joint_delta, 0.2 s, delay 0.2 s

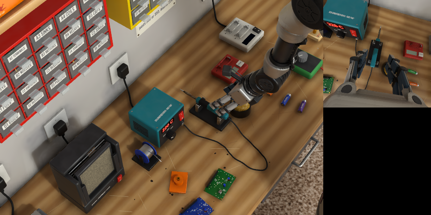R joints 10 52 119 -13 -24 4, 554 -67 114, 54 0 -84, 0 -100 0, 62. Torso joints 177. Camera 26 797 1416, 41 -45 -80, -78 -63 -4

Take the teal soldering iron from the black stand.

R495525474507501498489
